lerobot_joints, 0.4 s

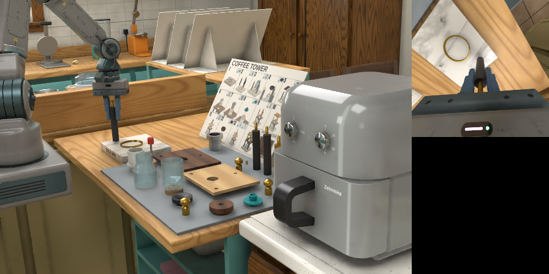R joints -69 28 -46 122 31 42 129, 415 217 1009, 0 0 -100, -81 58 0, 21. Torso joints 598. Base. Camera -153 -1482 1422, 45 85 -27, 87 -48 -5
{"j1.pos": -69.3, "j2.pos": 28.3, "j3.pos": -45.6, "j4.pos": 121.5, "j5.pos": 30.5, "j6.pos": 41.9, "j7.pos": 129.2, "grip.pos": 19, "t1.pos": 598.0, "forward.pos": 0.0, "left.pos": 0.0, "turn_left.pos": 0.0}

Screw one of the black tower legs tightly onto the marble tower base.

{"j1.pos": -66.3, "j2.pos": 27.2, "j3.pos": -41.9, "j4.pos": 121.5, "j5.pos": 28.0, "j6.pos": 41.0, "j7.pos": 118.0, "grip.pos": 28, "t1.pos": 598.0, "forward.pos": 0.0, "left.pos": 0.0, "turn_left.pos": 0.0}
